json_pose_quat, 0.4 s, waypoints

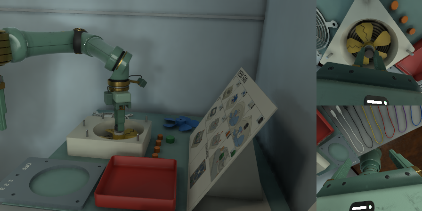R 441 -87 1014, 0 0 -100, 0 -100 0, 110. L 440 398 853, 0 0 -100, 69 -72 0, 26. Base. Camera 861 -351 1205, -34 89 -31, 93 37 3
{"right": {"position": [0.441, -0.087, 1.014], "rotation": [0.000, 1.000, 0.000, -0.001], "gripper": 0.110}, "left": {"position": [0.440, 0.398, 0.853], "rotation": [0.001, 0.928, 0.373, 0.002], "gripper": 0.026}, "base": [0.000, 0.000, 0.000]}

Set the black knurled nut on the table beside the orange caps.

{"right": {"rotation": [0.000, 1.000, 0.000, 0.000]}, "left": {"position": [0.438, 0.396, 0.854], "rotation": [-0.001, 0.690, 0.724, 0.002], "gripper": 0.000}}
